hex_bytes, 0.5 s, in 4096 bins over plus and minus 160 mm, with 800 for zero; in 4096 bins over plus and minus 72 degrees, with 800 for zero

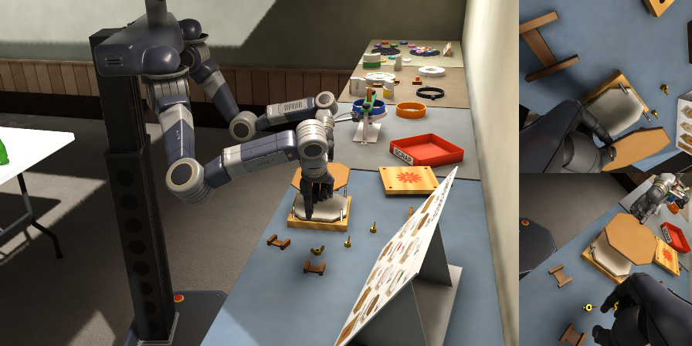R 97 656 1120, -4 98 -20, 22 20 95, 10, tips 15 29 124, 16 64 126, 6 43 74, -10 40 66, -22 39 60. L 168 670 1433, -22 5 -97, -1 -100 -5, 0, tips 15 -38 124, 17 -53 125, 7 -44 65, -11 -42 58, -22 -42 52. Base. Camera 1658, -2 44 90, 100 5 0

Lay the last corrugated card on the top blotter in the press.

800800800800800800E428008008008008008008008008008008008008008008007E680E87892783F7DAFEF800800800800800800800800800800800800800800800800800800
